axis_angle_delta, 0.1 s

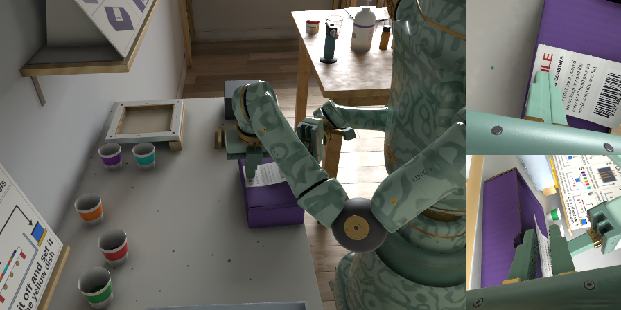R 396 45 877, 56 82 -9, 15 1 99, 15. L 493 55 870, 5 -21 -98, -100 -9 -3, 0. Base. Camera 509 770 1456, 3 -80 -60, -100 0 -4

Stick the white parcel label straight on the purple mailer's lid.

right position: -1.7 -0.8 0.1; rotation: 0.98 -0.13 0.17 0.2
left position: 0.0 0.1 -0.4; rotation: 0.61 0.74 0.29 0.2; gripper: 0.1
base: 0.0 0.0 0.0
